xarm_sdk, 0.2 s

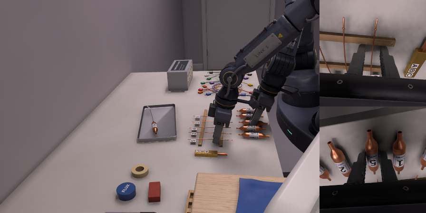R 322 91 19, 33 -9 -94, 25 97 0, 22. L 471 193 18, 22 -4 -97, 16 99 0, 24. Camera 577 1041 517, 8 -91 -40, -99 -5 -9
right.set_servo_cartesian([322.4, 91.4, 18.9, -179.8, 19.9, 165.3])
right.set_gripper_position(168)
left.set_servo_cartesian([470.9, 193.0, 18.1, 179.9, 13.0, 170.7])
left.set_gripper_position(182)

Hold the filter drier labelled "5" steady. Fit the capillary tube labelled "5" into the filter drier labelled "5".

right.set_servo_cartesian([322.2, 91.8, 19.1, -179.8, 19.9, 165.4])
right.set_gripper_position(0)
left.set_servo_cartesian([470.9, 192.5, 17.6, 180.0, 13.0, 170.7])
